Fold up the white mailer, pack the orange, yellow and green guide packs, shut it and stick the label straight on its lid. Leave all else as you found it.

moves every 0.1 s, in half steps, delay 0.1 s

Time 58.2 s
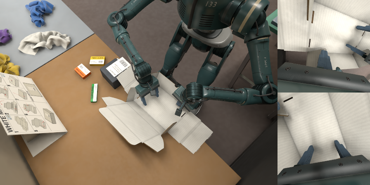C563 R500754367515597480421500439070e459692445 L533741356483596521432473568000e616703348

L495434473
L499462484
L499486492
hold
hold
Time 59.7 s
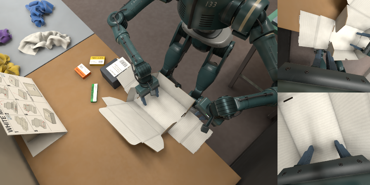C563 R500754367515597480421500439070e459692445 L554727332475594523433466566020e635692348

L546542474505492527500
L541544477505492527518
L536544480507492528500
L534548482507492528515
L521556486505492525500
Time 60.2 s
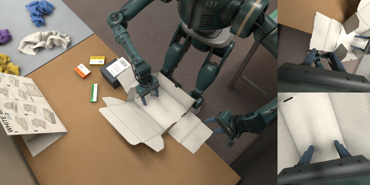C563 R500754367515597480421500439070e459692445 L567737326451583525440446559051e653688357

L503564493504492521500
L481564505
L467556512501498504487
L467534514
L478510510500500500476
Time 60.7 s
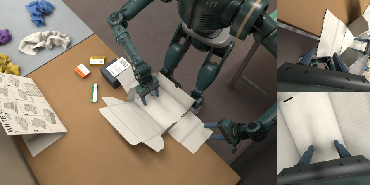C563 R500754367515597480421500439070e459692445 L565753326437574526446435554056e654695360

L489484504
L489466504500500500480
L489456506
L489456506500502500472
L488460508
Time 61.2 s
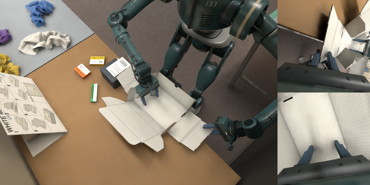C563 R500754367515597481421500439070e459692445 L563748327438574525445436554023e654692360

L488464508
L491468504
L495474503
L498484502
L498492500499500496500
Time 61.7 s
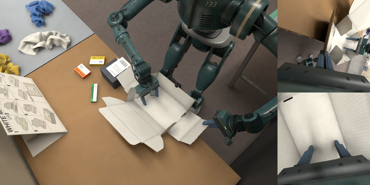C563 R500754367515597480421500439070e459692445 L560739330437574526446435554002e655690359

L492480509488500486500
L481464523476500473500
L471456535468500464500
L463458544463502459500
L454464548461502456500
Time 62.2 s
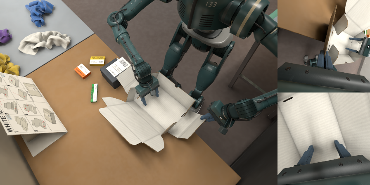C563 R500754367515597481421500438070e459692445 L555730335454588509435459564002e649689355

L450470550461502458500e388526449
L451480546465502461500
L460488537473502471500e394504466
L491500506499502496500
L523510476524502523500
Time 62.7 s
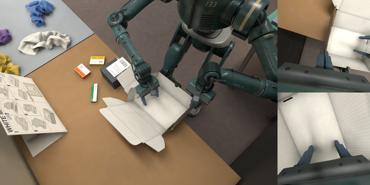C563 R500754367515597481421500438070e459692445 L545724346483596480428502570002e626693346

L545522457542502538500
L545526455545500543515
L540530461541500540500
L531522465534500535524
L527508473524498525500
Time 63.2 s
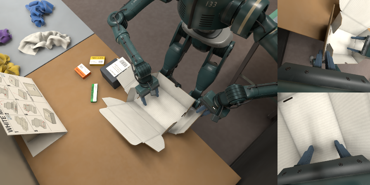C563 R500754367515597481421500438070e459692445 L554728337455589508435461565015e650687355

L526492478515498517515
L532470482
L538456483504500503500
L527466489
hold
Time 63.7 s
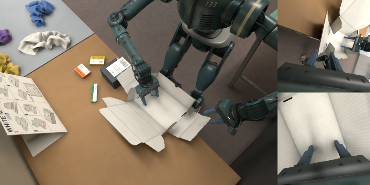C563 R500754367515597481421500438070e459692445 L562724332443580519441444558039e658680360

hold
hold
L498502500
hold
L496502499
hold
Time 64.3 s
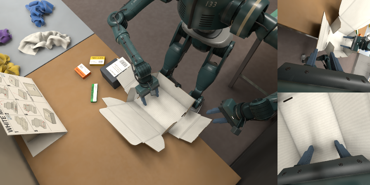C563 R500754367515597481421500438070e459692445 L564722331443580519441444558039e659679360

hold
hold
R493488507 L501510482502502498500
R490452508 L503520462507504497493
R491410506 L505526450509504498500
R492394511500500500509 L508528447509504498487
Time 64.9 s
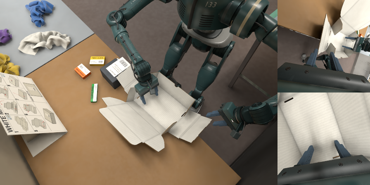C563 R499750368515597481421500439070e458690446 L564724327444580522441443558039e656683358

R482402519502496500500 L506530444509504498500
R474424528504492503521e478454520 L502532445508506499500
R467456537504490503500 L492532456511504504500
R464482540503488505518 L481528470516502511500
R462502542505488505500 L472524487517502515500
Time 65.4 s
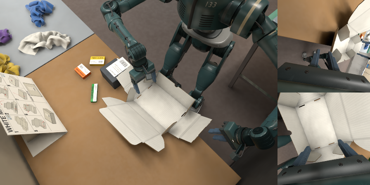C563 R493728374514598483424500435092e452679450 L564732314445578532444438555026e644692353

R464512538505488505509 L468520496517500517500
R472526531504490503500 L467518502517500517500
R480534521504494501500 L467518504515498517500
R490534510502496500500 L469514502514498515500
R497526504 L475512503512500514500
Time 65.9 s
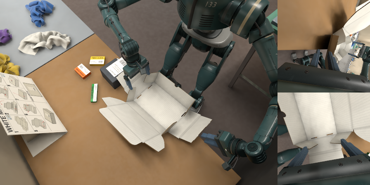C563 R485732383513598488430500429110e448680458 L556738313435562544455422544026e634700351

R502520500 L486508501
L494506499504500503500
L498502498e501494496
R504516501505500497496
hold
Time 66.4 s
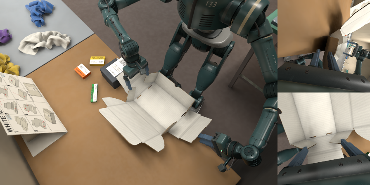C563 R485733383511598486430497428110e448681459 L553739313431555547460417539026e630702351

hold
hold
R504516499505498495504
R508516501
R511516506505498495493
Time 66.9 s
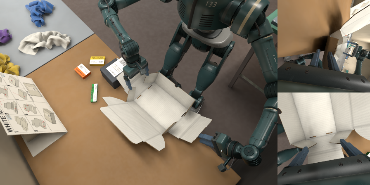C563 R485734383511598486430498429109e448681459 L553739313431555547460417539026e631702351

R513508506
R514506503500500498482
R513506498
R509506496500500500482
R509508494
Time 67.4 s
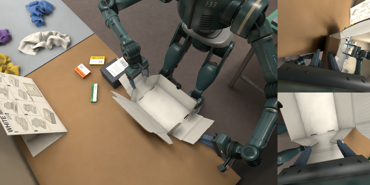C563 R487735384512598488430500428077e449682459 L552739313431555547460417539026e631702351

R510508492500500500483
R512510490
R512510488500500500487
R514512488
R512512488502502500492
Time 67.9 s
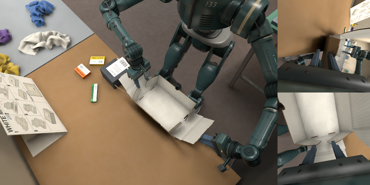C563 R490736382512598487431499428050e450683456 L552739313431555547460417539026e631702351

R514516488
R513514486500500500491
R513518486
R510516488
R510518490
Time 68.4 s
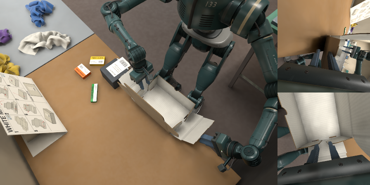C563 R493737379512598487430499428032e452684453 L553739313431555547460417539026e631702351

R508522491e506502491
R503524494
R498526500
R496526501
hold
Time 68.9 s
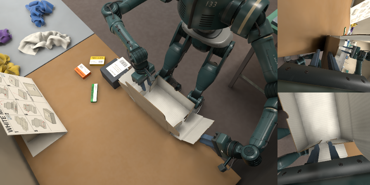C563 R495738378513598486430499428030e453683451 L553739313431555547460417539026e631702351

hold
R494524501504500501497
hold
R496524501504502501495
hold
R496518501504500503496
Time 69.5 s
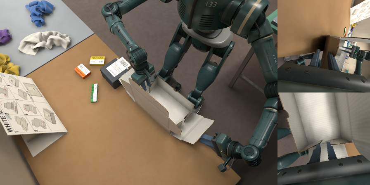C563 R495739378513598487430500428021e453684451 L553739313431555547460417539026e631702351

hold
hold
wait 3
R498514502502502500497
hold
hold
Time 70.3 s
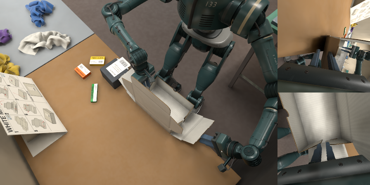C563 R495739378513598487430500428015e453684451 L553739313431555547460417539026e631702351

hold
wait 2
L503492496497500495500
L505482495493500493511
R498512500 L500478498493500495500
R498514500 L493482503497502495525
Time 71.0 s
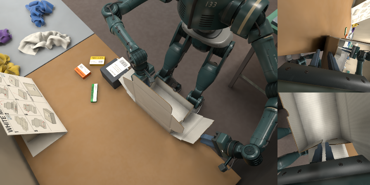C563 R495740378513598488430500428012e453684451 L553737313433558546458419541026e632700350

L486484510
L479486516500500500519
L471490527
L461490535500498502511
L455492543
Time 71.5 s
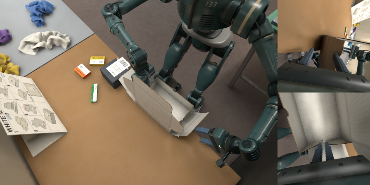C563 R495740378513598488430500428011e453684451 L549733316434560545456421543063e633699350

L453498544498498500500
L453504544496498497500
L453510544494498497500
L455514543493498495500
L456518539491498492494
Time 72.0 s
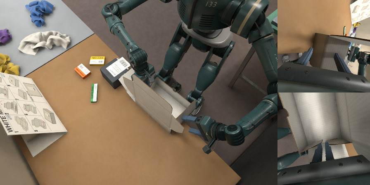C563 R495740378513598488430500428011e453684451 L537732328433562542455422544071e633702351

L462524530486498487500e487498494
L469530525481498482493
R498512502 L477532516472498474500
L484532507463496469495
L490528498458496466500
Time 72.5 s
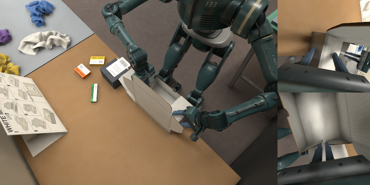C563 R495740378513598487430500428011e453685451 L529738336442576530445436554061e630701350

L493532497458498466493
L493532493458498466494
L495534493460498464494
L500536488458498464500
L503534484460498466489
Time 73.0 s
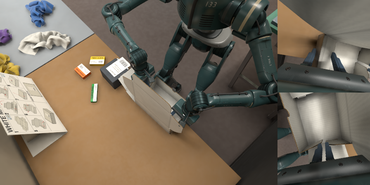C563 R494740378513598487430500428011e453685451 L527745335467594495430480569048e620699347

L505530485474500477500
L506524487488500490489
L508518491498500498500
L507514493502500500490
L508514491502498500490
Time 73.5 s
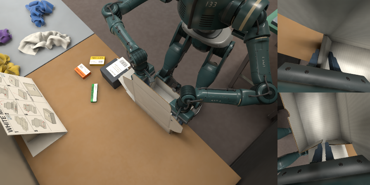C563 R494740378513598487430500428011e453684451 L528750332482595476429504570029e613700346

L508512491502498500490
L508512491504498503490
L508510491506498503490
L507508493504498501491
L505508493502500500493
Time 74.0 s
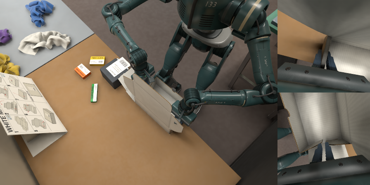C563 R494740378513598487430500428011e453685451 L529750331477595481429496570012e617700346

L505508495500500498495
L505508495500498498495
L505508495502498500495
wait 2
L503510496502498500504
L500512498
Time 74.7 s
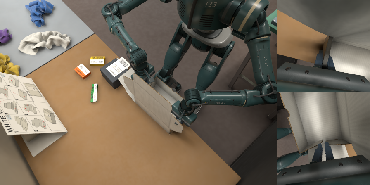C563 R494740378513598487430500428012e453685451 L529750331477595480429498570009e617700346

L498518498498498502500
L496526497495498503500
L494532497493500503500
L494538497493498505500
L495538495490498508500
L495538495488498512500e519510508
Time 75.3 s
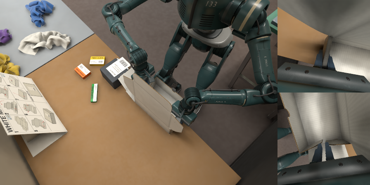C563 R494740378512598487430499429012e453685451 L528750331475593475429500571010e617701347

L495538495488496512500
L496536497490496510510
L500534500495496505506
hold
hold
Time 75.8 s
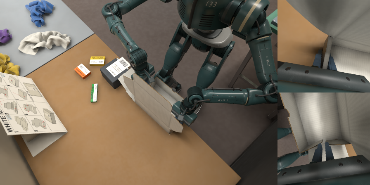C563 R494740378513598487430500429012e453684451 L527751329466588466429500571015e621701348

hold
L502530500496498501500
hold
hold
hold
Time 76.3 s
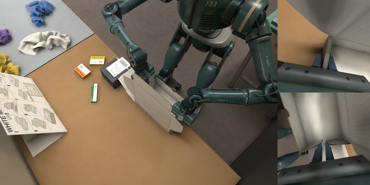C563 R494740378513598487430500429012e453685451 L527752329467588467429500571015e621701348

hold
R498478512501508496500 L502522502
R496444524502520490500 L502514502498498502494
R488422530501534482500 L500508500
R482426533502546476510 L500504500495498503497
R474446532503552472500
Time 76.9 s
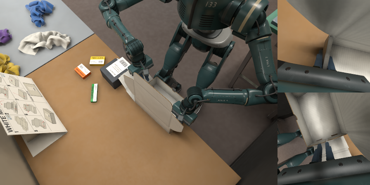C563 R493728383519597485419507442013e449682456 L527751330467588467429500571009e621701348

R470464531504554470514e475496567 L497504495495498503497
R466476528502556470500e479500569 L485506483498498502500
R466478528502556470506e483504572 L469506468498496502500
R466480528502556470500e486504575 L457506455
R467478526501554472505 L452506450498494502500
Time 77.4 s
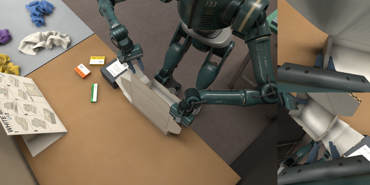C563 R484718392535589471406534493035e443681478 L522751325467588466428500570009e615702347

R469482525503550474500 L449506446498494502500
R474486522502542478500 L449506446
R483492513501526486500 L449506446497496504500
L451506446497494504500
L454504451
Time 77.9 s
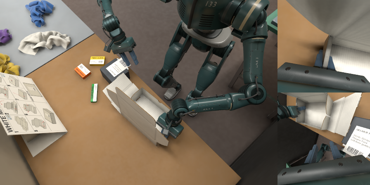C563 R478715397538584461415548522040e442681490 L509751312469588465425500567009e600701347

L461504458495496503500
L476504473
hold
hold
hold
R467506490503510496500 L499508494497498504495
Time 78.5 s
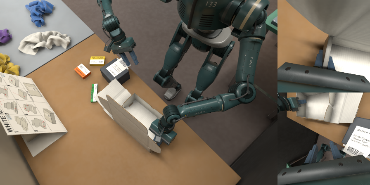C563 R479715397538584461415548521040e442681490 L503751307469588464425500566009e593701348

R435514480505522493494
R409518475508530489500 L499510496
R402522472508532487500
R398526471508532487500
R399534473506530489492
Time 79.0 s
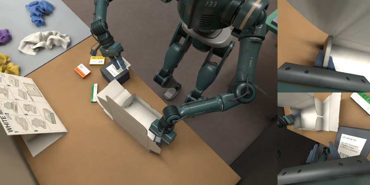C563 R462718392536583458425553539034e442682489 L503751307470589465424500565009e592701348

R406546479502526490500e501510482
R416562480498518491500
R435570478492510488500
R454572471485504483500
R479558459478502478500
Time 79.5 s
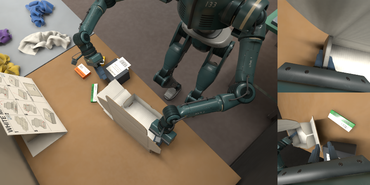C563 R439731386536580451440560553026e443688483 L503752307470589465424500565009e592701348

R497542451475502473500
R508528449475500473500
R508522457480500478500
R505512474488500486500
hold
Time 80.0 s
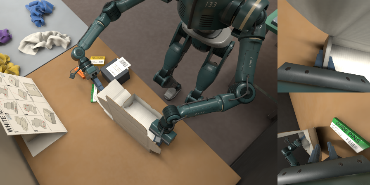C563 R437742375552558437456581538026e449699472 L503752307470589465424500565009e592701348

R498500498
hold
hold
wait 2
R500500500
R500500502
